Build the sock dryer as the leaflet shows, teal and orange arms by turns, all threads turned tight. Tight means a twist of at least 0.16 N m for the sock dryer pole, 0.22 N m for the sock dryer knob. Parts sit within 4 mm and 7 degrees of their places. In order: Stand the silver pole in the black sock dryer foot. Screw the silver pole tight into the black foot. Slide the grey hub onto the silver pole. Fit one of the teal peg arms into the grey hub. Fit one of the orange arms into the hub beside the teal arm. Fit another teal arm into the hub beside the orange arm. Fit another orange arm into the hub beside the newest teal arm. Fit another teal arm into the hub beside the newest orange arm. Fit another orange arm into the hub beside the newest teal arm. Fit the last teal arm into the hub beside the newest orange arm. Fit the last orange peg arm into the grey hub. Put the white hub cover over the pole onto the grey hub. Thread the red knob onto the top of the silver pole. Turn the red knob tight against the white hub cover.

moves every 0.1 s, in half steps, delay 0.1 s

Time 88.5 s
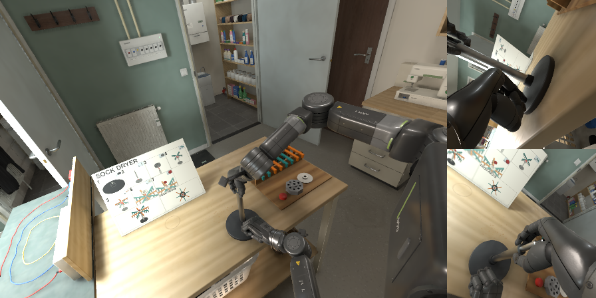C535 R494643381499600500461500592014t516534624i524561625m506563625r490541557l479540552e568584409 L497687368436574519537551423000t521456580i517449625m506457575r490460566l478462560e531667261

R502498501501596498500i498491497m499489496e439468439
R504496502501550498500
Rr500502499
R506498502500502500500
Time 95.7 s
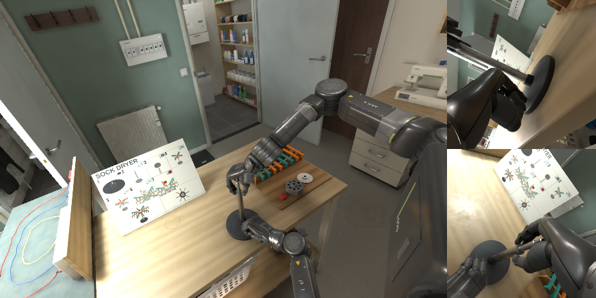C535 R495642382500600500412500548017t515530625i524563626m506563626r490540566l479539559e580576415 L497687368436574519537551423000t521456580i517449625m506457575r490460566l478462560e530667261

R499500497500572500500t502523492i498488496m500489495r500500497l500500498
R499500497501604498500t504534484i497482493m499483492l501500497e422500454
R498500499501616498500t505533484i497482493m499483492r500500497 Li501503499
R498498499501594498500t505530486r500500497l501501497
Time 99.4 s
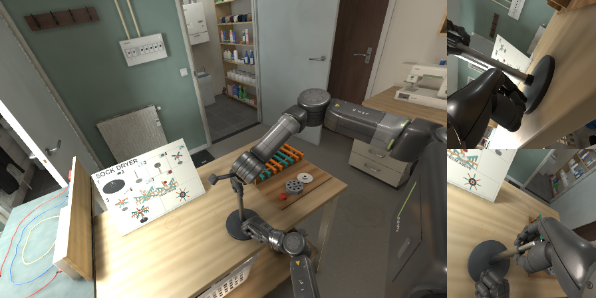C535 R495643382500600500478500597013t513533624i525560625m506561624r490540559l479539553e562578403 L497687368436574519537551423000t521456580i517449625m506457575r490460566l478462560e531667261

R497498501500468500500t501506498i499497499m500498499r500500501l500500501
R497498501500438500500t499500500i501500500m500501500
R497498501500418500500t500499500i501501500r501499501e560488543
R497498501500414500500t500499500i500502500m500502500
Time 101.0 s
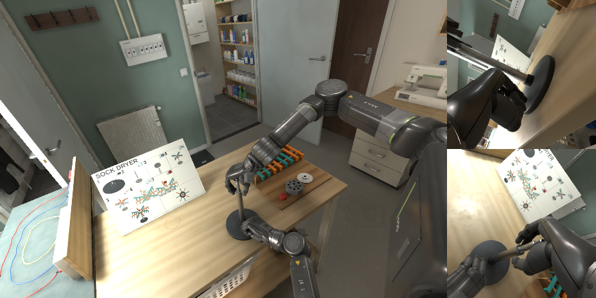C535 R494643383500600500411500545024t515527624i524566625m506566625r490541564l478539558e580577416 L497687368436574519537551423000t521456580i517449625m506457575r490460566l478462560e530667261

R498500499500508500500t500501500i499500500m500501500
R498500499500530500500t502516495i498493497m500494497r500500499l501501499
R498500499500572500500t504532486i497485494m499486493r500500497l501501498e447498471
R496500498500604500500t506542478i497479491m499481490l501501497 Li500503498
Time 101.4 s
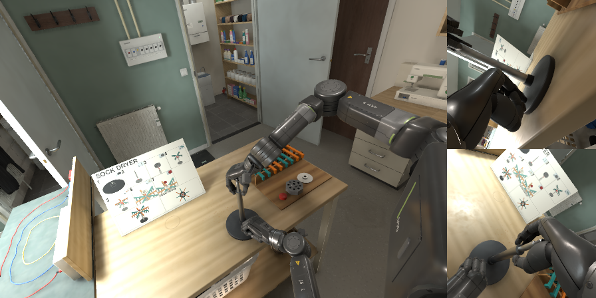C535 R495643383500600500416500554017t515531624i523563625m506562625r490540565l478539559e579577415 L497687368436574519537551423000t521456580i517449625m506457575r490460566l478462560e530667261

R494498498501618498500t507540479i497479491m499484492r500500497e409500438
R496498498503594499500i497478491m499483492r500500497l500500498
R496498498503552499500l500500498
R497498501t508536481i497480492m500484492r500500497l500500498
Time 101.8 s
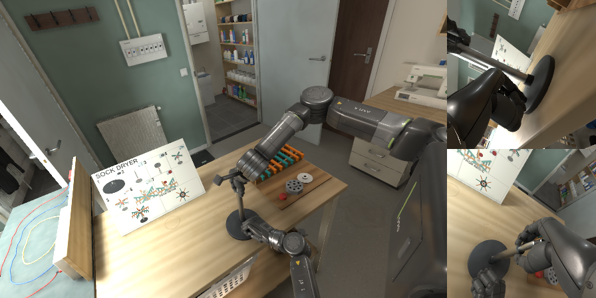C535 R495643382500600500471500596012t513533623i523562625m505560624r490540562l479540556e564578405 L497687368436574519537551423000t521456580i517449625m506457575r490460566l478462560e531667261

Rt507532485i497481493m501488494l501501498
Rt507529487i498484494m501490495r500501497l500501498
R495498502500506500500t505525490i499486495m500491496l500501498 Li501504498
R495498502499546502500t505523491i498487495m500492496r500501498l500501498
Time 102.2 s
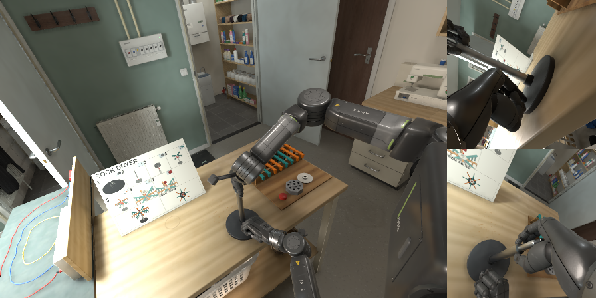C535 R495643382500600500478500598012t513533623i523562625m505559624r490541559l479540553e562578403 L497687368436574519537551423000t521456580i517449625m506457575r490460566l478462560e531667261

R495498502499582502500t505521492m500493497r499501498e455508457
R496498500500568500500t505520493i497488496m500494497l500501499
Ri498489496r499501499
Rt506520493r500501499
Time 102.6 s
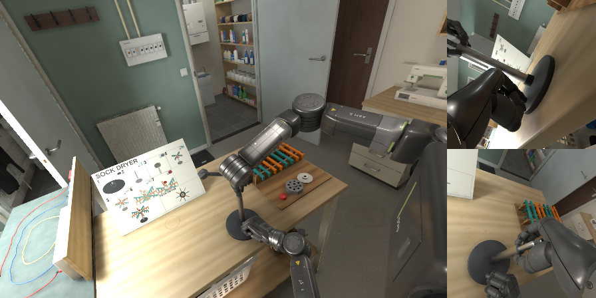C535 R495643382500600500516500599012t513533624i524562625m505559624r490542556l478542551e556579397 L497687368436574519537551423000t521456580i517449625m506457575r490460566l478462560e531667261

Rt507522492i498488496m500492497
Rt507524491i498487496m500491496
R497498503500480500500t504512496i499493498m500496498
R497498503500444500500t499500500i499500500m500500499
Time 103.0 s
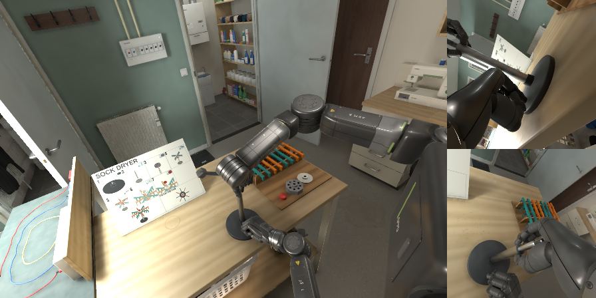C535 R495643382500600500519500598012t512533623i524561625m505559624r490543556l478542551e555580397 L497687368436574519537551423000t521456580i517449625m506457575r490460566l478462560e531667261

R497498503500414500500t500499500i499501500m500501500e550476545
R497498501500402500500t500499500i500502500m500502501
R497498501500400500500t500499500i500502500m500502501
R500500500500400500500t500499500i500503500m500503500e575494553
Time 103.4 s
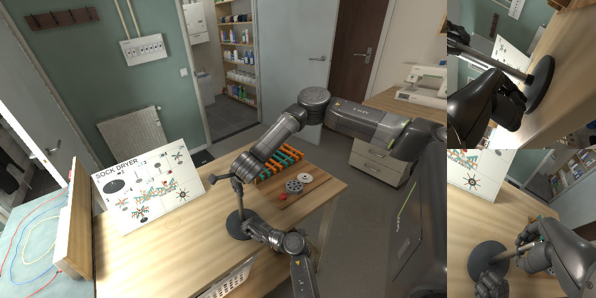C535 R494643382500600500469500595017t512530624i524563625m505561624r490543556l478542551e563576404 L497687368436574519537551423000t521456580i517449625m506457575r490460566l478462560e531667261

R500500500500400500500t500498500m500504500
R500500500498400499500t500498499m500502499e575496543
R500498500497400501500m500501500r500499501
R500498500497400501500t501499500m501501500r500499502l500500503
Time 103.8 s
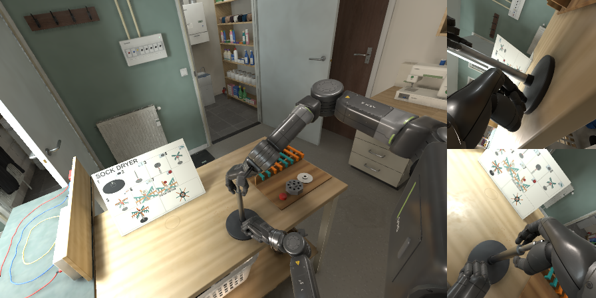C535 R494643382501600501416500554022t512528624i524566625m505565624r490543556l478542551e577575414 L497687368436574519537551423000t521456580i517449625m506457575r490460566l478462560e530667261

R498500499499422502500t502499501i500501500m501502501r500498506l501498505e541496517
R495498502499458502500r500499505l501497504
Rm500502501l501498504
Rt501500500r500500502l500500503
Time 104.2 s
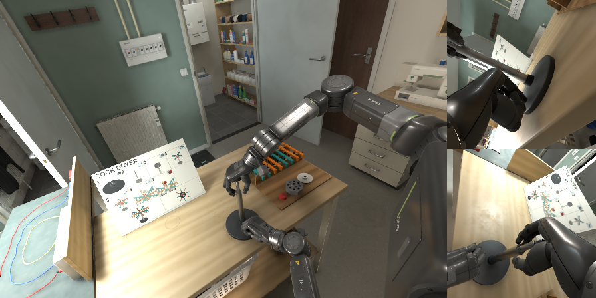C535 R494643383499600500400499504025t514526624i524566625m506566625r490540561l479540555e586575418 L497687368436574518537551423000t521456580i517449625m506457575r490460566l478462560e530667261

Rr500500502l500500503
Rr500500502
Rr500500502
Rt500502500i500498500m500497500r500500503
R496500498500504500500t500505500i500496500m500495500
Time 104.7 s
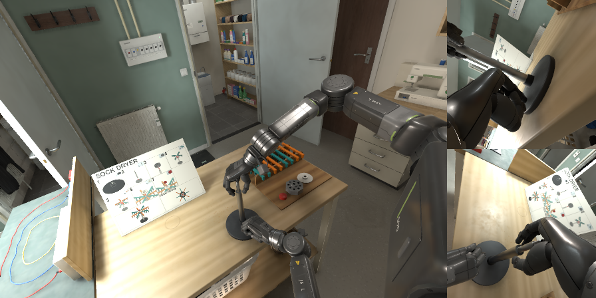C535 R494643383500600500400500504025t515526624i524567625m506567625r490540564l478539559e586575418 L497687368436574519537551423000t521456580i517449625m506457575r490460566l478462560e531667261

R496500498500506500500i500496500
R499500497500508500500t500504500i500496500m500495500
R499500497501514498500t501504499i500499500m500499499
R498500499501548498500t502518494i499493497m500493496r500500498l500500499e479514493
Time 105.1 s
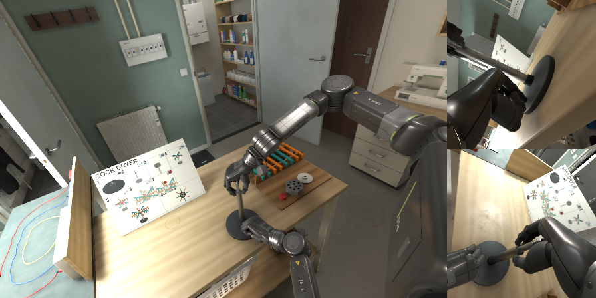C535 R494643383500600500400500508017t514529625i524563625m506561625r490540566l479539559e586575418 L497687368436574519537551423000t521456580i517449625m506457575r490460566l478462560e531667261

R496500498501586498500t504530487i498486494m500488493r500500497l501500497
R496498498500610500500t506539480i497480491m499483491
R494496498502614501500t507539480r500500497
R494496498502580501500t509539479i496480492m499481491r500500497l501500498e438496463
